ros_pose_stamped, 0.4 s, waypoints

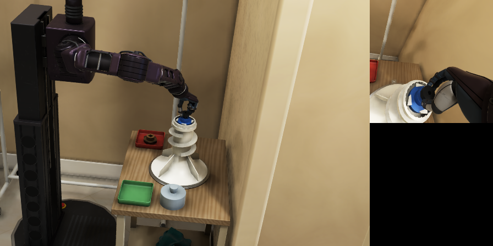R 502 -64 283, 0 0 -100, 74 67 0, 26, tips 13 21 104, 20 59 105, 5 59 104, -9 34 52, -17 33 47. Base. Camera 472 -1764 1208, 2 87 -50, 99 4 10
pose: {position: {x: 0.5019, y: -0.0643, z: 0.2827}, orientation: {x: -0.405, y: -0.914, z: -0.001, w: 0.002}}
gripper: {position: 0.0258}
thumb: {thumb_x: 0.0131, thumb_y: 0.0205, thumb_z: 0.1041}
index: {index_x: 0.0200, index_y: 0.0591, index_z: 0.1048}
middle: {middle_x: 0.0053, middle_y: 0.0586, middle_z: 0.1042}
ring: {ring_x: -0.0085, ring_y: 0.0341, ring_z: 0.0520}
little: {little_x: -0.0174, little_y: 0.0331, little_z: 0.0468}
base: {forward: 0.0000, left: 0.0000, turn_left: 0.000}

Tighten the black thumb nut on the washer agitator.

pose: {position: {x: 0.5027, y: -0.0641, z: 0.2822}, orientation: {x: -0.688, y: -0.726, z: 0.003, w: 0.005}}
gripper: {position: 0.0106}
thumb: {thumb_x: 0.0143, thumb_y: 0.0350, thumb_z: 0.1007}
index: {index_x: 0.0192, index_y: 0.0525, index_z: 0.1037}
middle: {middle_x: 0.0054, middle_y: 0.0525, middle_z: 0.1033}
ring: {ring_x: -0.0084, ring_y: 0.0344, ring_z: 0.0488}
little: {little_x: -0.0173, little_y: 0.0329, little_z: 0.0445}
base: {forward: 0.0001, left: 0.0000, turn_left: 0.000}
